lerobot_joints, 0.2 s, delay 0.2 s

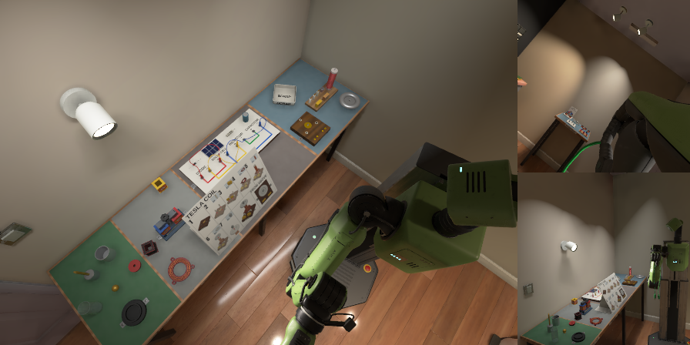R joints 45 5 138 -109 1, 545 -183 495, 61 -7 -79, 79 -3 61, 0, tips 17 42 105, 20 49 107, 6 45 63, -10 43 56. Torso joints 722. Base. Camera 444 -307 1238, -37 -22 -90, -53 85 1
{"j1.pos": 45.3, "j2.pos": 4.8, "j3.pos": 138.3, "j4.pos": -109.1, "j5.pos": 1.2, "grip.pos": 0, "thumb_x.pos": 16.6, "thumb_y.pos": 41.6, "thumb_z.pos": 105.3, "index_x.pos": 19.6, "index_y.pos": 49.4, "index_z.pos": 107.4, "middle_x.pos": 6.5, "middle_y.pos": 44.9, "middle_z.pos": 62.9, "ring_x.pos": -9.9, "ring_y.pos": 42.9, "ring_z.pos": 56.0, "t1.pos": 722.3, "forward.pos": 0.0, "left.pos": 0.0, "turn_left.pos": 0.0}

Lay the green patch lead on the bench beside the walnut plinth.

{"j1.pos": 45.3, "j2.pos": 4.9, "j3.pos": 138.3, "j4.pos": -109.1, "j5.pos": 1.3, "grip.pos": 0, "thumb_x.pos": 21.2, "thumb_y.pos": 60.4, "thumb_z.pos": 93.0, "index_x.pos": 23.5, "index_y.pos": 31.4, "index_z.pos": 93.2, "middle_x.pos": 6.5, "middle_y.pos": 44.6, "middle_z.pos": 63.0, "ring_x.pos": -9.9, "ring_y.pos": 43.0, "ring_z.pos": 56.0, "t1.pos": 722.3, "forward.pos": -119.7, "left.pos": -10.0, "turn_left.pos": 9.8}
